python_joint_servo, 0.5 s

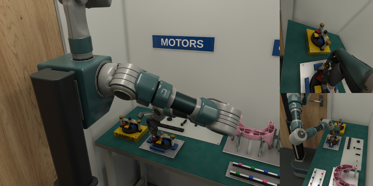R joints 36 62 -75 127 35 -44 27, 371 -96 55, 0 0 -100, 68 73 0, 8, tips 18 30 106, 18 62 108, 7 44 68, -9 40 61, -21 39 54. Torso joints 771. Base. Camera -541 -541 737, 80 44 -41, 46 -89 -7
arm.servo_j([0.627, 1.085, -1.302, 2.218, 0.602, -0.770, 0.464])
arm.gripper.move(0.008)
arm.move_thumb(0.018, 0.030, 0.106)
arm.move_index(0.018, 0.062, 0.108)
arm.move_middle(0.007, 0.044, 0.068)
arm.move_ring(-0.009, 0.040, 0.061)
arm.move_little(-0.021, 0.039, 0.054)
torso.move(0.771)
base.move(0.000, 0.000, 0.000)

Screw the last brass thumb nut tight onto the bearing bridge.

arm.servo_j([0.497, 1.036, -1.208, 2.274, 0.350, -0.955, 0.814])
arm.gripper.move(0.000)
arm.move_thumb(0.018, 0.040, 0.101)
arm.move_index(0.020, 0.052, 0.103)
arm.move_middle(0.007, 0.045, 0.063)
arm.move_ring(-0.010, 0.041, 0.057)
arm.move_little(-0.021, 0.041, 0.051)
